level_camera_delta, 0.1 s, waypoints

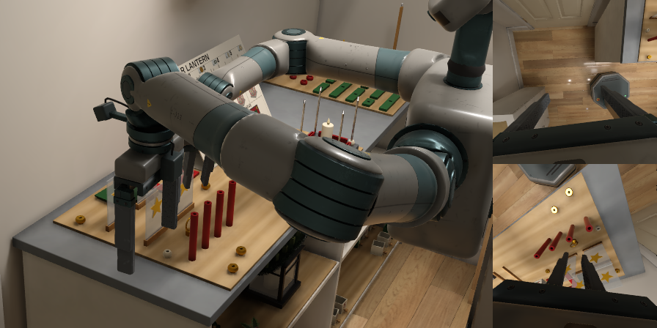R -48 887 1589, -10 96 26, -92 1 -40, 33. L -97 677 1011, 0 100 0, 38 0 93, 128. Base. Camera 1068, 4 47 88, 100 -8 0

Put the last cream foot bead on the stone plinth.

R448540436501517502500 L501500500500500500500 B500499500
